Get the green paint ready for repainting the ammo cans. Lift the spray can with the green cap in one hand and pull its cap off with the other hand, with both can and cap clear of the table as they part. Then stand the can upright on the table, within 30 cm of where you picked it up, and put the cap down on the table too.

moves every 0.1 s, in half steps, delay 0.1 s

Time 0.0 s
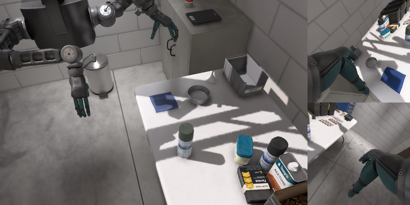C547 R423692428501600500516500401096t515488623i521606624m504606625r487607622e327647456 L510666513501600498403502524096t515512623i521394624m504394625r487393622e493630612

hold
B500503500
B500510500
B500521500
B500532501
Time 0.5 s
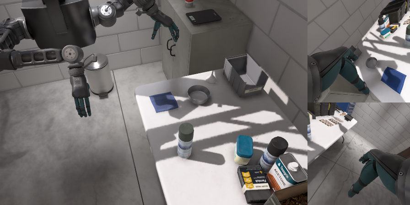C547 R426692429501600500516500401096t515488623i521606624m504606625r487607622e330647457 L513666514501600498403502524096t515512623i521394624m504394625r487393622e497630613

B500541501
B500549501
B500557501
B500563501
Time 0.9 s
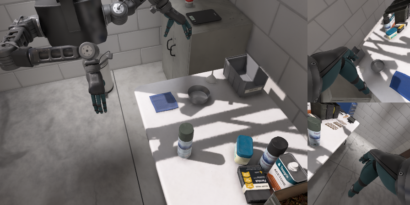C547 R446692434501600500517500401096t515488623i521606624m504606625r487607622e350647462 L533666520501600498403502523096t515512623i521394624m504394625r487393622e516630618

B500567502
B500569502
B500570501
B500569501
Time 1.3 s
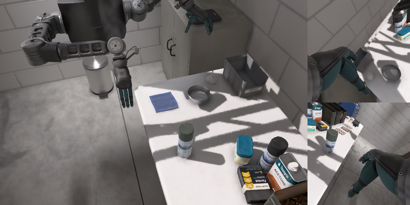C547 R475692442501600500517500401096t515488623i521606624m504606625r487607622e379647469 L562666528501600498403502523096t515512623i521394624m504394625r487393622e544630626

B500566501
B500562502
B501556501
B501549501
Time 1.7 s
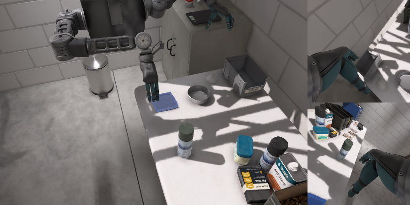C547 R502692449501600500518500402096t515488623i521606624m504606625r487607622e405647476 L588666535501600498403502522096t515512623i521394624m504394625r487393622e570630633

B500541501
B500532501
B500522500
B500511500
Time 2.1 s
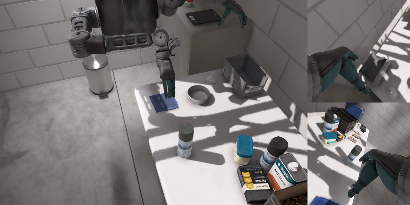C547 R516692453501600500518500402096t515488623i521606624m504606625r487607622e419647480 L602666539501600498403502522096t515512623i521394624m504394625r487393622e583630637

hold
hold
hold
hold
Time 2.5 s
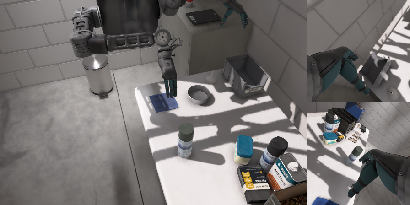C547 R516692453501600500518500402096t515488623i521606624m504606625r487607622e419647480 L602666539501600498403502522096t515512623i521394624m504394625r487393622e584630637

hold
hold
hold
R491496487500502496500 L497502490500502504500
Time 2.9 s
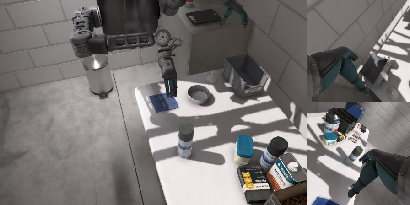C547 R516692453501600500518500402096t515488623i521606624m504606625r487607622e420647480 L602666539501600498403502522096t515512623i521394624m504394625r487393622e584630637

R484492468501502490500 L495506475497506508500
R469488440502504480500 L489512452494512515500
R459488421505506472500 L484516434494518521500
R454492408506508468500 L479518423491520525500
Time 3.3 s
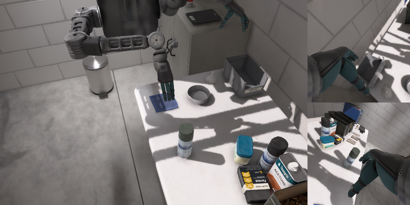C547 R511689442514599502515500401096t515488623i521606624m504606625r487607622e410650478 L600668530491599495405492530096t515512623i521394624m504394625r487393622e590634631

R456498406504508464500 L477518419489522527500
R462510413504510462500 L477518417487522527500
R469518420502510462500 L475518417487520527500
R478528429502510464500 L475516417485520524500
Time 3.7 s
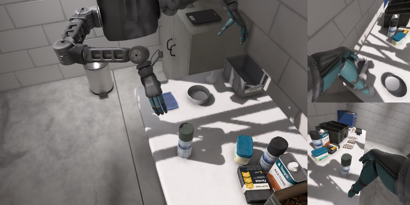C547 R504691424539592504508500400096t515488623i521606624m504606625r487607622e397657478 L594672513470595489414478545096t515512623i521394624m504394625r487393622e599645617

R485538436502508464500 L474516414483520524500
R494550447500508462500 L470516414483520524500
R499558454500510462500 L468516414481520524500
R507568460500510462500 L466512413479518524500
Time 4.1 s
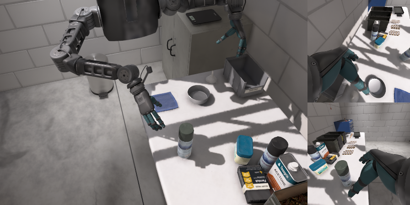C547 R503700412562578501502500400096t515488623i521606624m504606625r487607622e392669479 L588675494452586484426470561096t515512623i521394624m504394625r487393622e604660602

R516576468500510462500 L463512415479518522500
R525586479498508464500 L459510417478518520500
R528586487498508468500 L459508423478516516500
R523570493498506480500 L468504442482512512500
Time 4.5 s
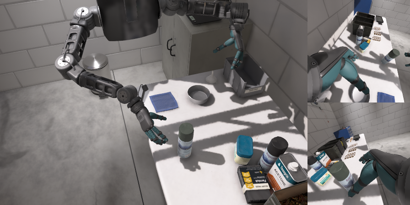C547 R508716406580560497496500400096t515488623i521606624m504606625r487607622e394684482 L579677477437575479439470574096t515512623i521394624m504394625r487393622e604673588

R519544496 L480502463487506507500
R510520497 L490500483492502503500
hold
hold
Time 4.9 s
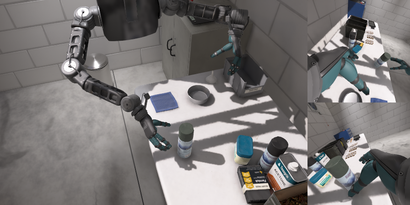C547 R511722406582557496495500400096t515488623i521606624m504606625r487607622e397688483 L576677472434572476443473578096t515512623i521394624m504394625r487393622e603676584

hold
R510510499t500505501i500495501m500495500r500495500
R525524497
R549542496i500493501m500495500r500495500
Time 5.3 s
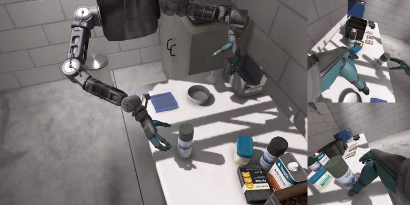C547 R513725405582557496495500400095t515492624i521601625m504603625r488603622e400689483 L576677472434571476443473577096t515512623i521394624m504394625r487393622e603676585

R565552493t500506500i500494500m500495500r500495500
R569554494t500506500i500495500m500495500r500495500
R561546495500500502500t500506500i500496500m500495500r500495500
R545534497t500506500i500495500m500495500r500495500
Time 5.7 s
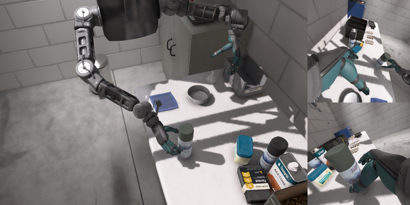C547 R526735404582557496495500400082t515498624i521595625m504597625r488597622e418692485 L576677472434572476443473577096t515512623i521394624m504394625r487393622e603676585

R530522497t500506500i500495500m500495500r500495500
R514512498t500506500i500495500m500495500r500495500
R504504498t500506500i500495500m500495500r500495500
Rt500506500i500495500m500495500r500495500
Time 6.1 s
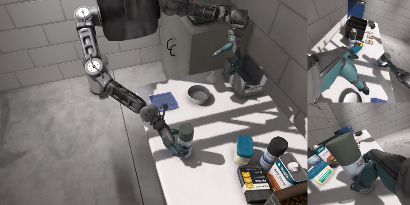C547 R530738404582558496495500400069t515505624i521589625m504591625r488591622e424692487 L576677472434572476443473577096t515512623i521394624m504394625r487393622e603676585

Rt500505500i500495500m500495500r500495500
R500500500t500505500i500495500m500495500r500495500
Rt500499500i500499500m500495500r500495500
Rt500501500m499500500r500494500
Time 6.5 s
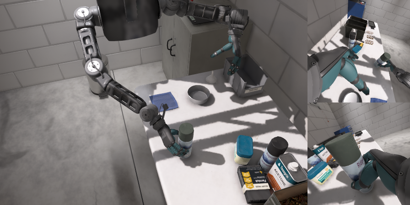C547 R530738404582558496495500400062t515508624i521585625m504586625r488585622e424692487 L576677472434572476443473577096t515512623i521394624m504394625r487393622e603676585

Rt501524497i500487499m500494499
Rt504548487i499474496m500488498
Rt506562475i499465492m501481496r500491499
Rt506560475i499465491
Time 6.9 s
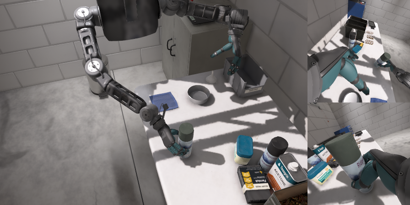C547 R530738404581558496495500400058t516511624i521584625m504585625r487583622e424692487 L576677472434572476443473577096t515512623i521394624m504394625r487393622e603676585

Rt506560473i499462490m501478495
Rt506560473r501490499
hold
hold
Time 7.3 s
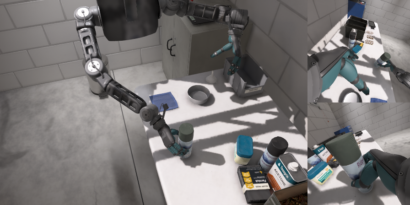C547 R530738404581558496495499400057t516511625i520583625m504585625r487582622e424692487 L576677472434572476443473577096t515512623i521394624m504394625r487393622e603676585

hold
R500492500502498500500 L493500491498502502500
R500480502502494500500 L484502478494504503500
R499456508500488498500 L469502458487508505500
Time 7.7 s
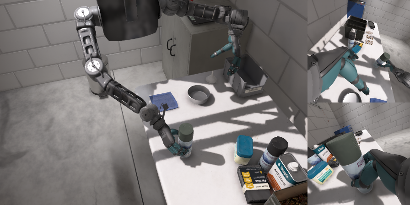C547 R530737404581558498497500400057t517512625i519583625m503585625r487582622e424690486 L575677470433570476444474579096t515512623i521394624m504394625r487393622e603677583

R500436518500484498500 L454502442481512506500
R499430540500480498500t504560472r501490499 L441502435477514505500e483530452
R496440566500476500500 L435502434475516503500
R496458584500476500500 L431504438476516499500
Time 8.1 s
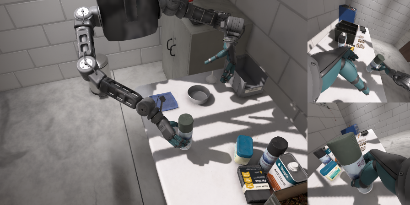C547 R530725413581557509511500401057t516511624i519583625m503585625r487582622e413684482 L563677457429564472453485587096t515512623i521394624m504394625r487393622e599684573

R496474590500480500500 L428506439478514499500
R496486584502484500500 L430508444482510498500
R498494572500486498500t503560473i501462490 L437510450489508495500
R500498550500490498500 L454506464493502493500
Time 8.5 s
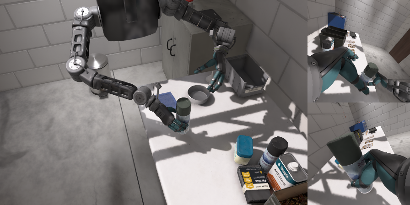C547 R529721431580557519523501403057t516511624i520583625m503585625r487582622e402685482 L549679445427562471461497592096t515512623i521394624m504394625r487393622e593689561

R501500530 L470506478497498494500
R500498514500498500500 L487502490498496496500
R502498504 L496500496500498498500
hold
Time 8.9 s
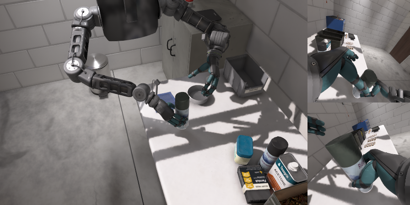C547 R529722435579557521525501403057t513511624i521583625m504585625r487583622e401686482 L545680442430564469459500591096t515512623i521394624m504394625r487393622e591690558

hold
hold
Rt507561472i499463490r501490498
L496504498t500496501i500505501m500505500r500505500
L485512494500500498500
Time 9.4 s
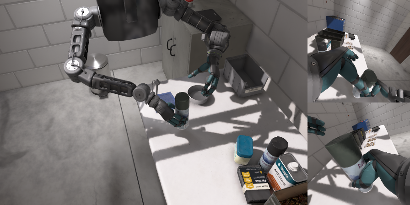C547 R529722435579557521525501403057t513511624i521583625m504585625r487583622e401686482 L545680442430564469459500591096t515511623i521395625m504395625r487394622e591690558

L465530488i500507501m500505500r500505500
L446548478498500496500t500493500i500506500m500505500r500505500
L438556475t500494500i500505500m500505500r500505500
L442552475t500494500i500504500m500505500r500505500
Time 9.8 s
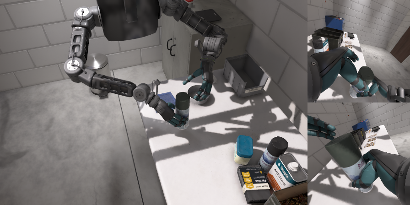C547 R529722435579557521525501403057t513511624i521583625m504585625r487583621e401686482 L535689438431566469460501591085t515503624i521404625m504402625r488401622e587694554

Rt508561472m500479495 L454542479t500495500i500505500m500505500r500505500
L468530484500498498500t500494500i500505500m500505500r500505500
L481518490t500494500i500505500m500505500r500505500
L493508495t500494500i500505500m500505500r500505500
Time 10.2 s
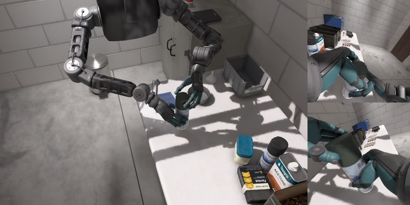C547 R529722435579557521525501403057t514511624i521583625m503585625r487583621e401686482 L527696435432566469459501591073t515497624i521410625m504408625r488407622e583698551

Lt500494500i500505500m500505500r500505500
Lt500495500i500505500m500505500r500505500
Lt500495500i500505500m500505500r500505500
Lt500495500i500505500m500505500r500505500
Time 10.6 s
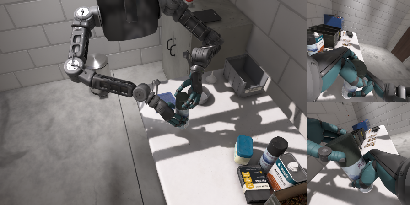C547 R529722435579557521525501403057t514511624i521583625m503585625r487583621e401686482 L527696435432566468459501591062t515491624i521416625m504413625r488413622e583698551

Lt500495500i500505500m499500500r500505500
Lt500496500i500505500m500499500r500505500
Lt499500500i500501500m500501500r499500500
Rt509561472r501490499 Lt501477497i500512499m500508499r500503500
Lt504454486i499525494m500515497r500506499
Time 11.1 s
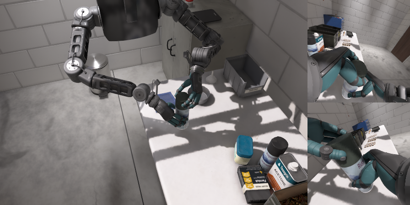C547 R529722435579557521525500403057t514511624i521583625m503585625r487583621e401686482 L527696435432566468459501591056t515488624i521420626m504414625r487416622e583698551

Lt507441473i499535489m500520495r501510499
Lt506443474
Lt507442472i500537488m501522495r501511499
hold
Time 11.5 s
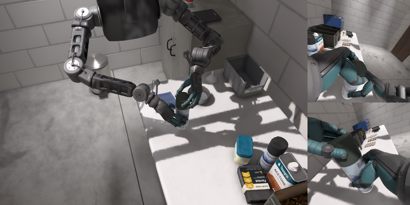C547 R529722435579557521525500403057t514511624i521583625m503585625r488583621e401686482 L527696435432566469459501591052t516485624i521421625m504415625r487416621e583698551

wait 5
L500498498
hold
hold
L498488500
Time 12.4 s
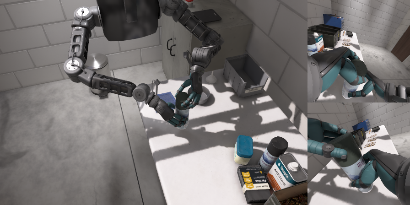C547 R529722435579557521525500403057t515511624i521583625m503585625r488583621e401686482 L527696435432566469459501591052t517485624i524421625m505415625r488416621e583698550

L498478500
L498468500
L498460500498500502500
L498442500e506474487
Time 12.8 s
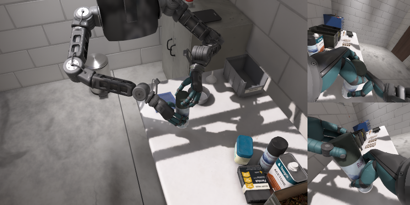C547 R529721435579557521525500403057t516511625i521583625m504584625r488582621e400686482 L526691435432566469459501591052t517485624i524421625m505415625r488416621e583696549

L500440500
L502446500
L500458500
L498478500
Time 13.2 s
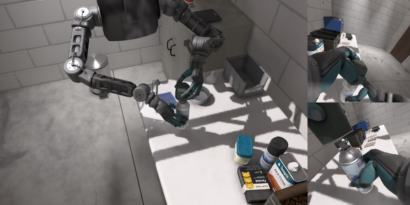C547 R529722435579557521525501403057t516511625i521583625m503584625r488582621e401686482 L527680435432566468459501591052t518485624i525421625m505416625r488417622e583691546

hold
hold
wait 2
Lt504442472i495537488r502511499
hold
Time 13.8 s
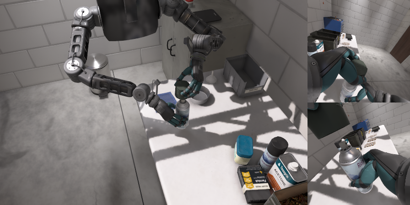C547 R529722435579557521525501403057t516511625i521583625m503584625r488582621e401686482 L526679435432566469459501591052t517485624i523421625m504416625r488417622e583691545

L502502500
hold
hold
L500498498
L502498498
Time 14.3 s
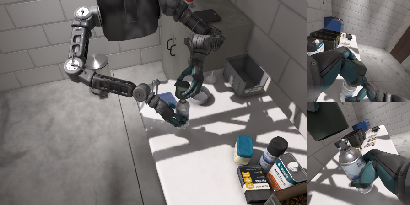C547 R529722435579557521525501403057t516511625i521583625m503584625r488582621e401686482 L526679435432566469459501591051t518485624i516421625m503418625r488418622e583691546

R500500500 L514500498t502442472i504537489m501518496r501510499
R500506500 L535504496500502500500
R500514500500500502500 L561516495500506502500
R500520500 L581530493500508502500
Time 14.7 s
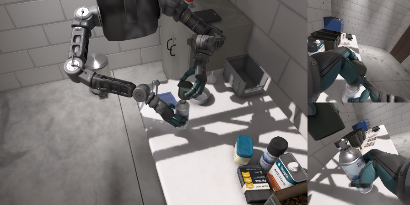C547 R529723435579558521525501403057t516511625i521583625m503584625r488582621e401687482 L533680434431566470461501592051t517485624i521421625m505417625r489418622e585691548

R502528500498500502500 L587552492502508504500
R502536500498500504500t505561472m501480496 L578572491502508504500
R500538498498500504500 L563588493500508502500
R498534498498500504500 L549594494500506502500
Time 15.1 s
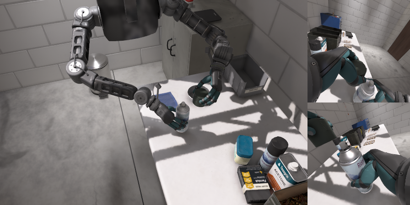C547 R529731435578559520525500403057t516511625i521583625m503584625r488582621e403690483 L550695433428564474466500594051t517485624i521421625m505417625r489417622e586694553

R498528500 L539600494500506502500
R500520500 L531604495500506502500
R500514500 L523604495500504502500
R500510498 L519604494500504502500e482526502
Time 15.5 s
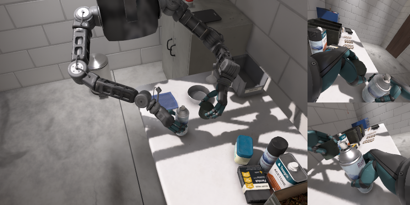C547 R529736435577560520525499403057t516511625i521583625m503584625r488582621e404692484 L557716433426563477470499595051t517485624i521421625m505417625r489417622e583701556

R500508498 L513606495
R500506498 L510606497500502500500t502442472m500519495r500510498
R498506500 L504594498
R498504500 L502578498
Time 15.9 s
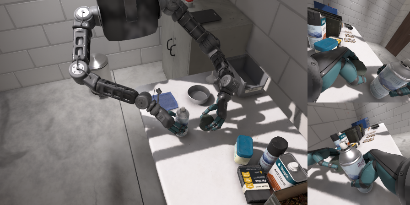C547 R529738435577560520525500403057t516511625i521583625m504584625r488582621e404693485 L559738432425563479472499596051t516485624i521421625m505417625r489417621e578707555

L502554498
L502534498
L502520498
L500514498
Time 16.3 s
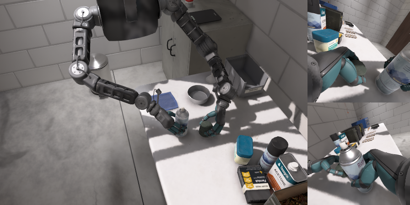C547 R529738435577560520525499403057t516511625i521583625m504584625r488582621e404693485 L559747432425563479472499596051t515485624i521421625m505417625r489417621e575710554

hold
L500504500i497532489
hold
hold
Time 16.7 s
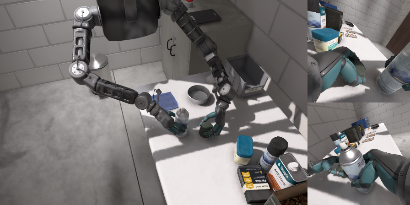C547 R529738435577560520525499403057t516511625i521583625m504584625r488582621e404693485 L559748432425563478472499596048t515484624i521424625m504418625r487417621e575710554

R500500500t501535492i499480497m501489498r501495500 L502504502t500468491i500517496m501510498r501506500
R500498500t500499500i500499500m500499500r500499500 L502502502t500501500i502501500m501500500r501500500
Rt500498500i500502500m500502500r500502500 Lt500502500i501498500m500498500r501498500
Rt500497499i500504500m500504500r500504500 Lt500503500i500496500m500496500r500495500
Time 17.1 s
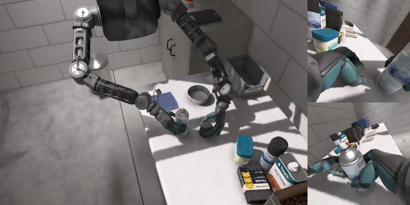C547 R529738435577560520525499403061t515508624i521584625m504585625r488582622e404693485 L559748432426563479472499596053t515488624i523423625m504417625r488416621e575710554

R492494499t501489499i500511500m500511500r500511500 L506496503t500511499i499490500m500489500r500489500
R482488496t500478498i500519500m500521500r500521500 L515486506t500523498i499476499m500478500r500478500
R467476490t500478497m500517500r500517500 L533472508t500525498i499477499r500484501
R453464487t499488498i500511498r500511500 L547460511t500516499
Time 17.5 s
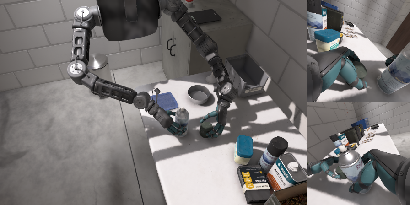C547 R526735434577560520525499403096t516489623i521602625m504604626r488601622e400691484 L562745433425563479472499596093t515507623i522401625m504397626r488396621e577709555

R438454483t500498500i500504499r500505500 L560448517i500493499r500497500
R429448484t500502501 L566442520i500497500
R433450484t500502501 L564446519t500499500
R443456487 L554456516
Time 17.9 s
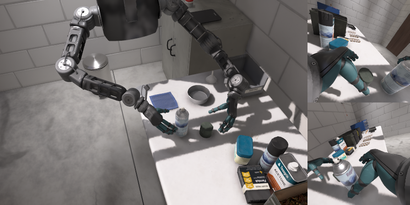C547 R512725431577560519525499403096t515487623i521606624m504606625r487606622e387683483 L575734437425563478471499596096t515513623i521394624m504394625r488394622e582704557

R461470491e466464498 L539468511
R476482495 L523480507
R490492497 L510492503
hold
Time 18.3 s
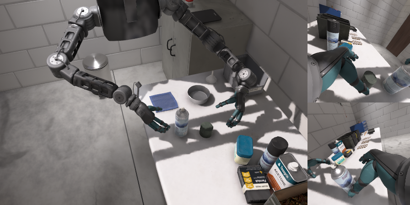C547 R506720429577560519525499403096t515488623i521606624m504606625r487606622e382678483 L581729439425563479472499596096t515512623i521394624m504394625r488393622e584702558

hold
hold
hold
hold
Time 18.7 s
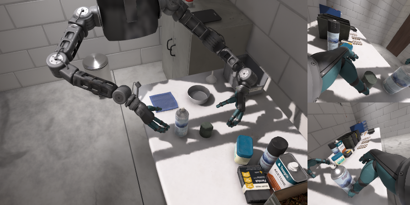C547 R506720429577560520525499403096t515488623i521606624m504606625r487606622e382678483 L581729439425563479472499596096t515512623i521394624m504394625r488393622e584702558

hold
hold
hold
hold
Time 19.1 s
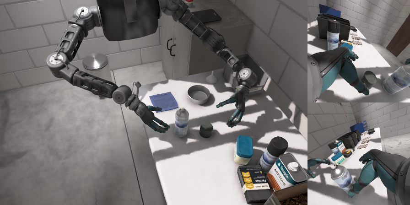C547 R506720429577560520525499403096t515488623i521606624m504606625r487606622e382678483 L581729439425563479472499596096t515512623i521394624m504394625r488393622e584702558

done
